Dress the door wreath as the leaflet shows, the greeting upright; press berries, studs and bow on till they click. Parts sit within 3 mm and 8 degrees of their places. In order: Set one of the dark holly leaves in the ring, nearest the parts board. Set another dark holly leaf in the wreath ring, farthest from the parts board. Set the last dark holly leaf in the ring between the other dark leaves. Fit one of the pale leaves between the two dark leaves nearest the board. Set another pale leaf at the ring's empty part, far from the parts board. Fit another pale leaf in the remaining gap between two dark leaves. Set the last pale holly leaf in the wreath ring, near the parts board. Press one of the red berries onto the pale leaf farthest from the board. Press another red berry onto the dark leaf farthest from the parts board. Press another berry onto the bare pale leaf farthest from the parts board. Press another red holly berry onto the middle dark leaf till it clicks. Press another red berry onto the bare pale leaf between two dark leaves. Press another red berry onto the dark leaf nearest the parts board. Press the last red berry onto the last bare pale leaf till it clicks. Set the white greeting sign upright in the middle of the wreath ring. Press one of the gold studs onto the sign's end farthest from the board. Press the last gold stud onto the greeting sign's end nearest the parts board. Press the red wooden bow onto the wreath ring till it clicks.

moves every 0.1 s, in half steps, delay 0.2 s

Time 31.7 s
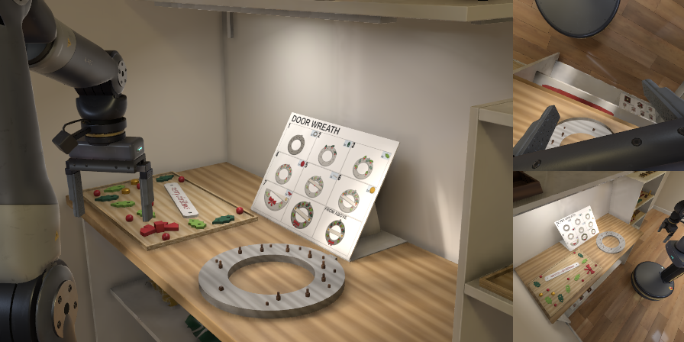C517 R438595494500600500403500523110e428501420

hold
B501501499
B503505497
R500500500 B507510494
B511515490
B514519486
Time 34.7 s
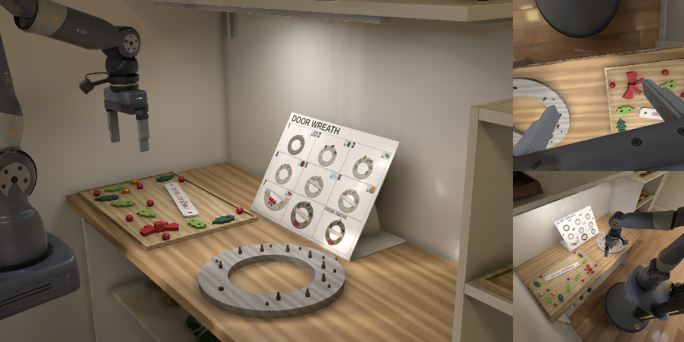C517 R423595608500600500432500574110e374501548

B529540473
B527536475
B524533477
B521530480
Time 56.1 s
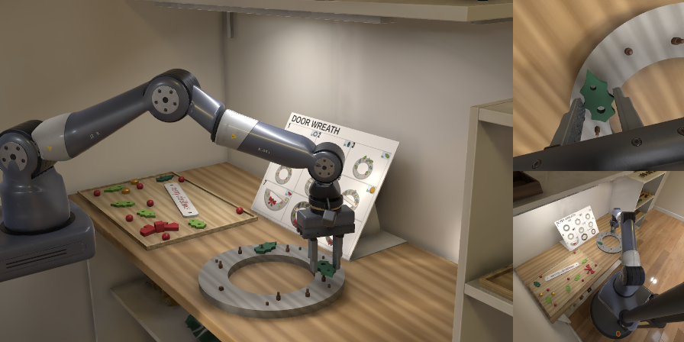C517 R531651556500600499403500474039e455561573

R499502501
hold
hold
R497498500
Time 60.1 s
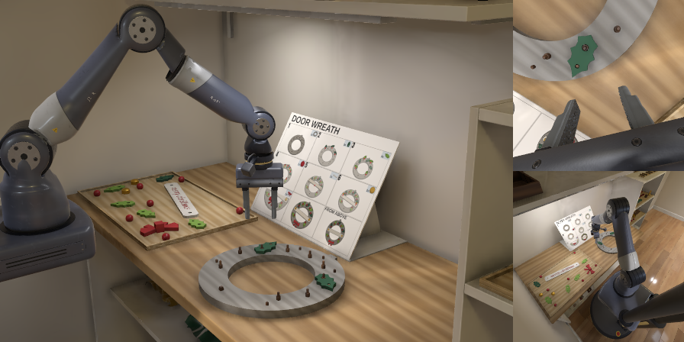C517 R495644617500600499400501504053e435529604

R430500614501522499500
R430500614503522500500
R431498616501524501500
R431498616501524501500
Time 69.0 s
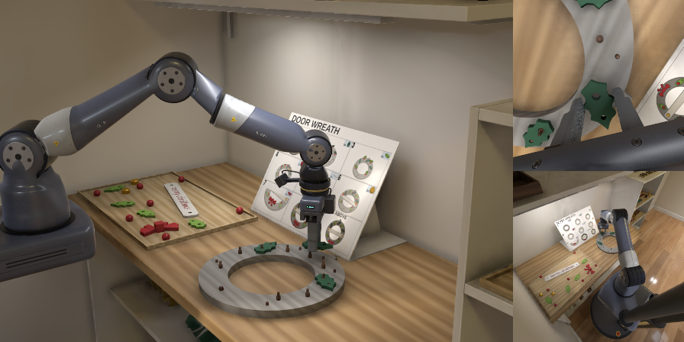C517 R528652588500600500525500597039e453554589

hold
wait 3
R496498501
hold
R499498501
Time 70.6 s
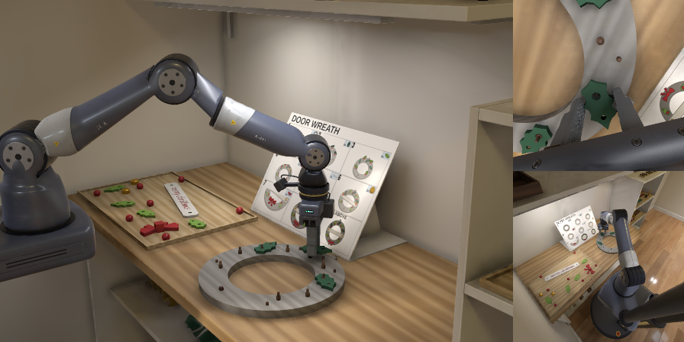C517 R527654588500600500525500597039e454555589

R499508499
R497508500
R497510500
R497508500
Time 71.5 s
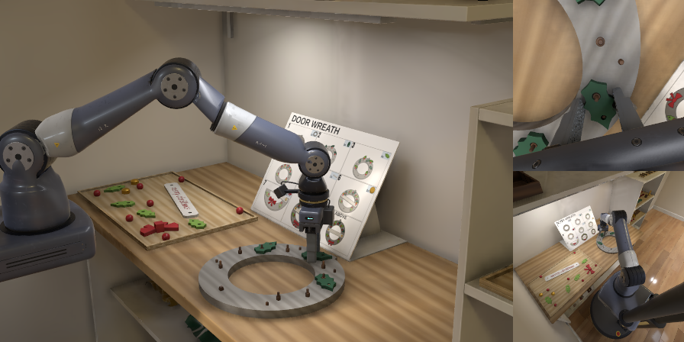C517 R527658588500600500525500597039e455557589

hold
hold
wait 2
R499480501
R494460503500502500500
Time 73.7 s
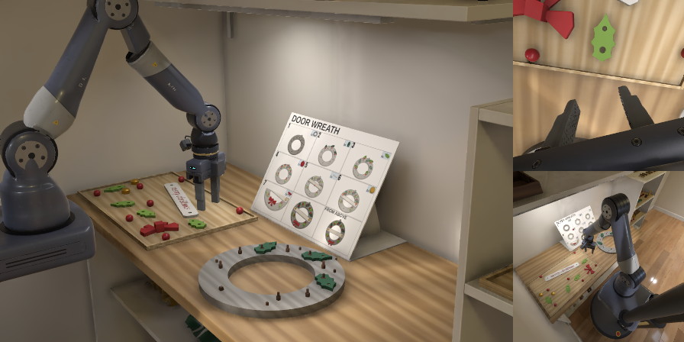C517 R458644640501600500553500585053e416517616

R398500576501512501500
R399500574501510501500
R408504569501508501500
R418508562501508501500
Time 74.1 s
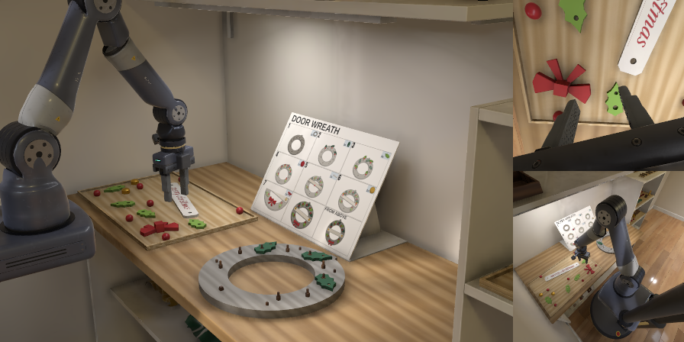C517 R438644654501600500560500580053e407515622

R430514552501506501500
R443518542501504501500
R460522531
R474524520
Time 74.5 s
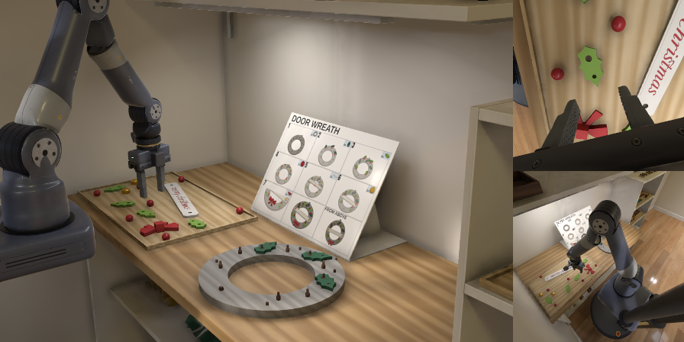C517 R420647668501600500564500576053e397516633

R486522508
R494516503
R497510500
R500506500
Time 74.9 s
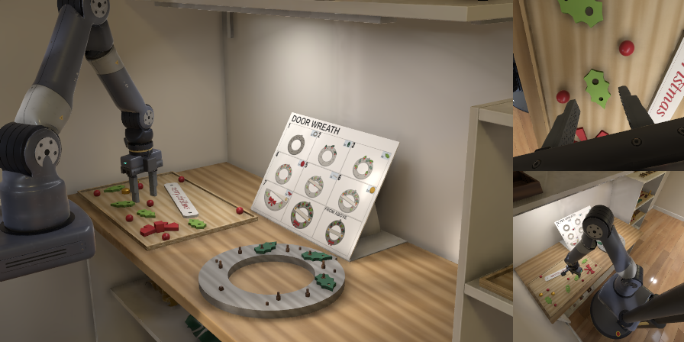C517 R416652671500600500565500576053e397519637

hold
hold
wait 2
R500500497
R501500496
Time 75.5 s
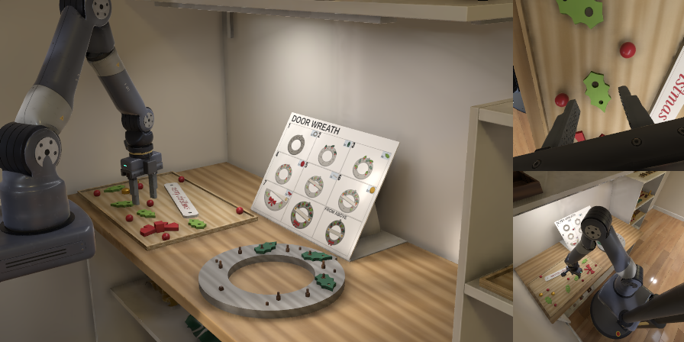C517 R416653671500600500564500576053e398519638

hold
hold
hold
R499516496
R499532496
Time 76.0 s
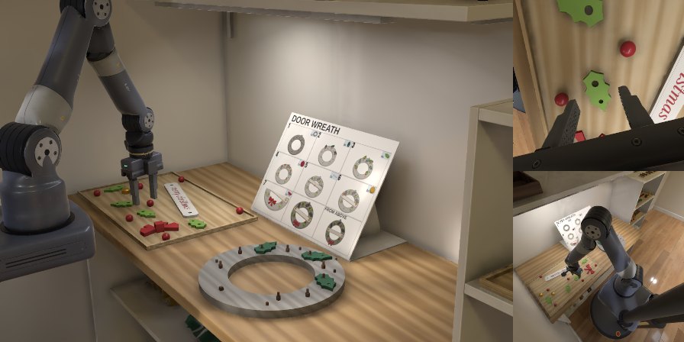C517 R417653671500600500564500576053e398519638

R499538496
R497534497500502500500
R497524497
R500514497500500500500
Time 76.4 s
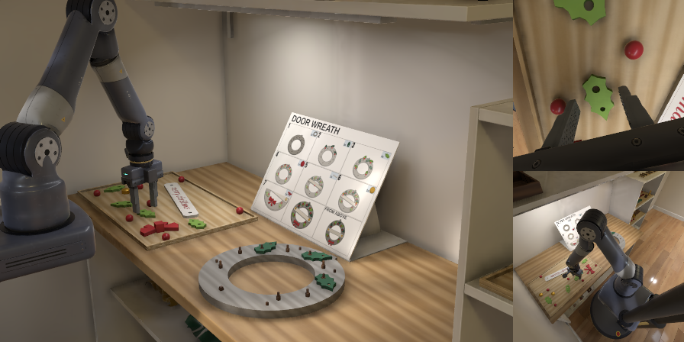C517 R416660670500600500565500576053e401524643

hold
hold
R500498500500500500483
hold
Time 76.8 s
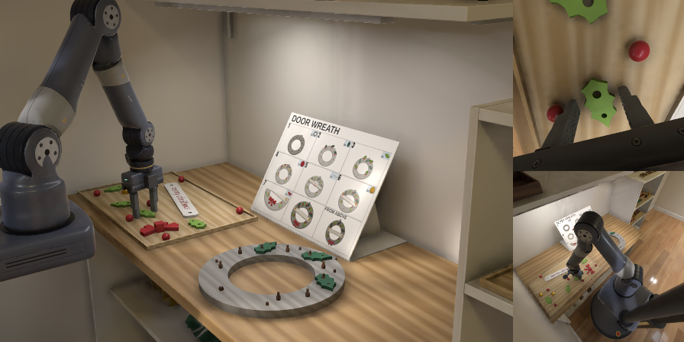C517 R416662670500600500565500576053e401525644

hold
R500500497
hold
R500500497500500500495
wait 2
R500480497
R503460497500498500500
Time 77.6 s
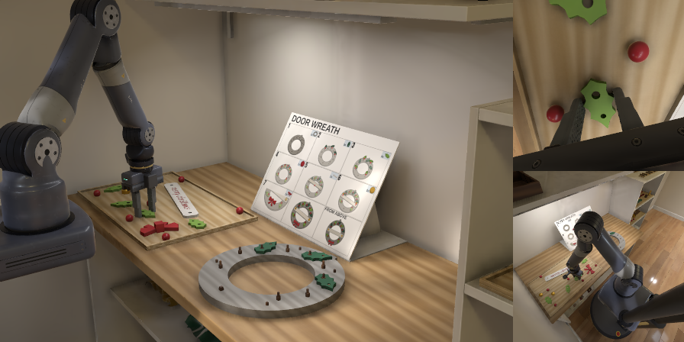C517 R416662670500600500565500576039e401526644

R513440490500494500500
R528428478500488500500
R557434455500482500500
R581452437500480500500
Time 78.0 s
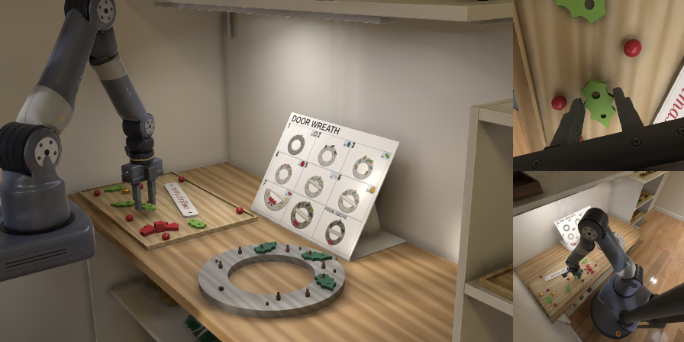C517 R417655670500600500563500577039e399520639

R598472426500476500500
R604488423500472500500
R604498423499468499500
R605502421499466499500
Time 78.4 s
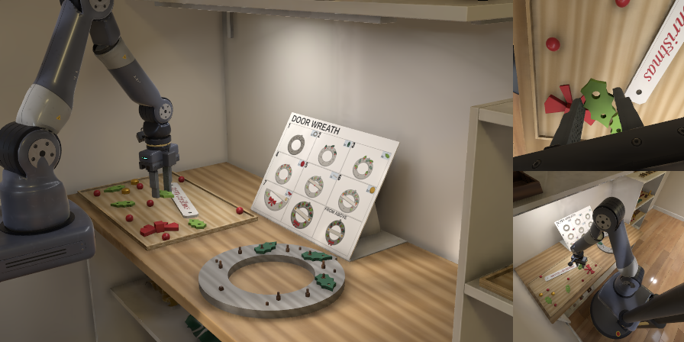C517 R436644655500600501548500587039e406514623

R604502423499466499500
R605500421499466499500
R605502421499466499500
R604502423500466500500
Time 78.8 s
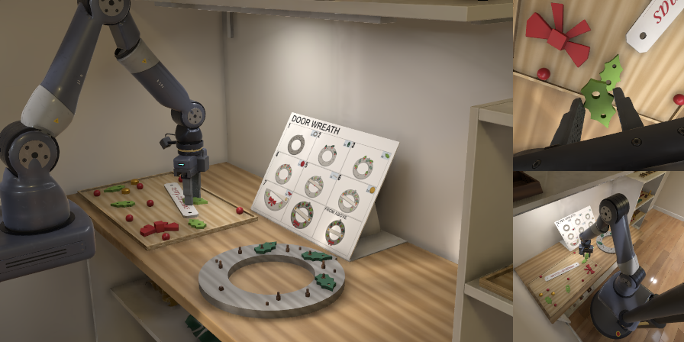C517 R456643641500600500528500596039e415516616

R604502423500466500500
R602500424499468499500
R604502423499470499500
R599504424499472499500
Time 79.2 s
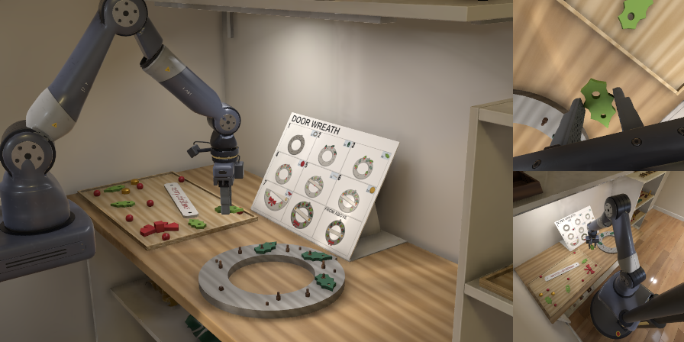C517 R481644622499600500500500600039e429524605

R592506428500476497500
R584508437500482497500
R568514450500486500500
R555518459500490500490
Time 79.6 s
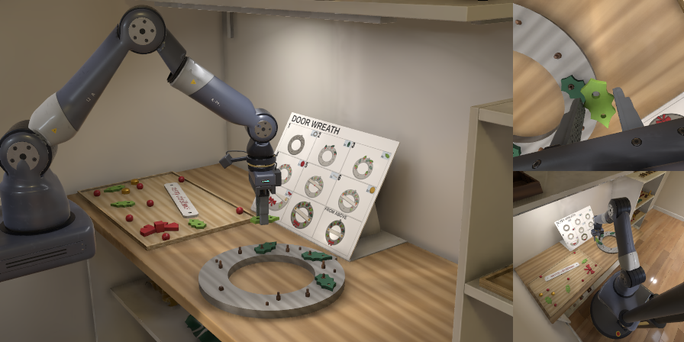C517 R500644608500600500482500598039e438531599

R540522469499494499500
R524522479499496499500
R513520490
R504514496
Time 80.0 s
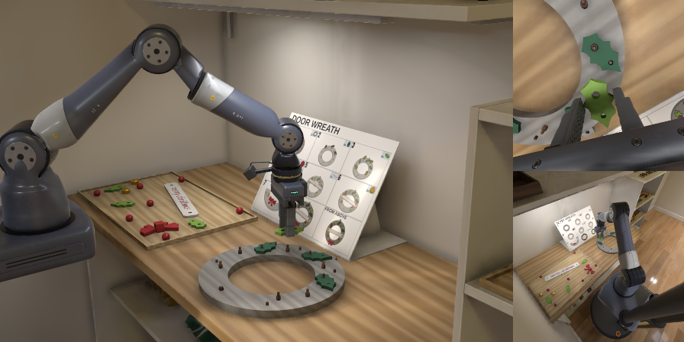C517 R513648599500600500474500597039e446540595

R500510497
R499506499
hold
hold
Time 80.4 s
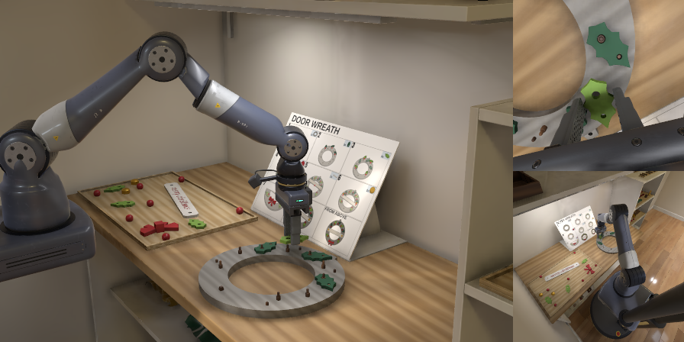C517 R515652597500600500473500596039e448544594

hold
hold
hold
R496498501
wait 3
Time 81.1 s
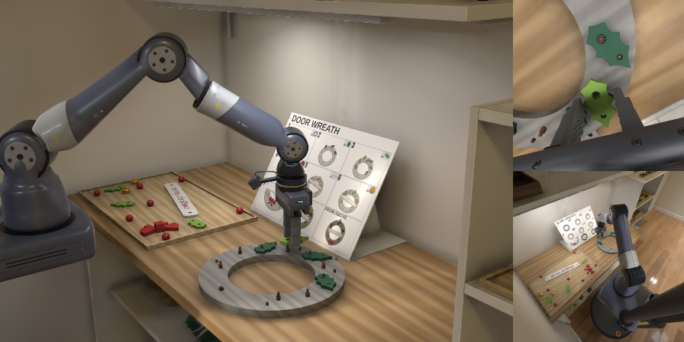C517 R515652597500600500473500596039e448544594

R499500499
R500506500
R499508501
R499508501
R497510500
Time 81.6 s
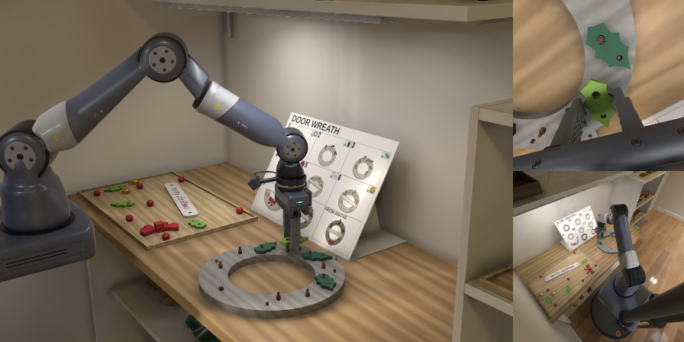C517 R515653597500600500473500596039e448544594

R499510499
R499510499
R499508499
R497508500
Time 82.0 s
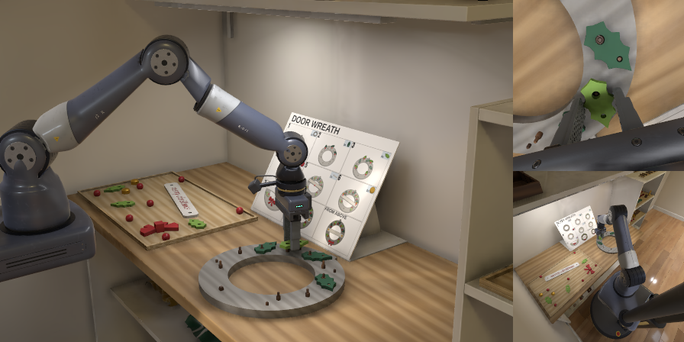C517 R515656598500600500473500596039e449546594

R497510500
R500508500
R500502500
hold
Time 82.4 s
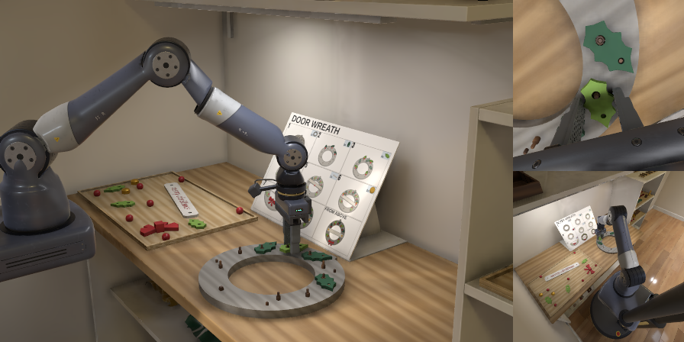C517 R515658598500600500473500596039e450547594

hold
R497498500500500500510
R497498500500500500507
hold
hold
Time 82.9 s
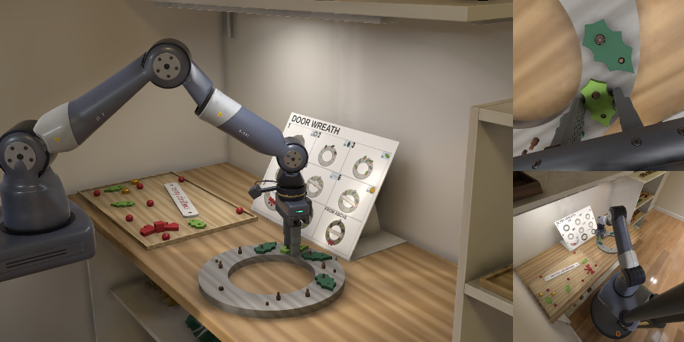C517 R515658598500600500473500596044e450547594

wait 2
R499478499
R496456501
R480440514501502499500
R456440532
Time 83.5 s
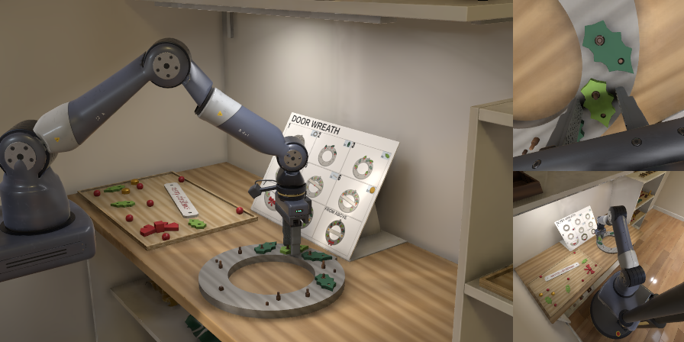C517 R515657598500600500473500596046e449546594

R429454556500502500500
R403472576499504501507
R393488583500504500500
R392494584500504500500
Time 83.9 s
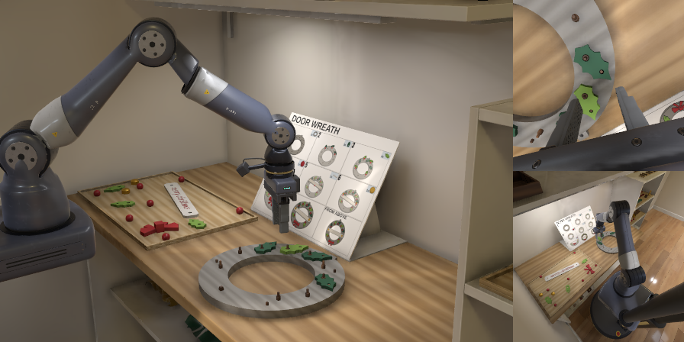C517 R506645605500600500475500597046e441534598

R392498584501504501500
R393498583501506501500
R393498583500506500500
R392498584500506500500
